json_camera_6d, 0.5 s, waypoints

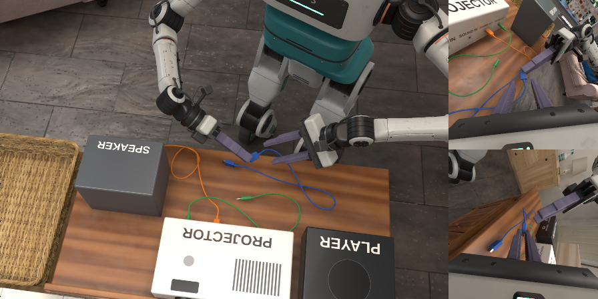R 60 20 1311, 77 57 27, 28 8 -96, 10. L 132 6 1284, -73 19 66, -41 -89 -20, 43. Base. Camera 1258, -1 -44 -90
{"right": {"position": [0.060, 0.020, 1.311], "rotation": [0.573, -0.814, 0.093, 0.275, 0.084, -0.958], "gripper": 0.010}, "left": {"position": [0.132, 0.006, 1.284], "rotation": [-0.547, 0.418, -0.726, -0.414, -0.888, -0.199], "gripper": 0.043}, "base": [0.000, 0.000, 0.000]}

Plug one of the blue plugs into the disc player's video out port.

{"right": {"position": [0.060, 0.020, 1.311], "rotation": [0.572, -0.815, 0.091, 0.275, 0.086, -0.958], "gripper": 0.000}, "left": {"position": [0.094, 0.015, 1.316], "rotation": [-0.548, 0.418, -0.725, -0.415, -0.888, -0.198], "gripper": 0.043}, "base": [0.000, 0.000, 0.000]}
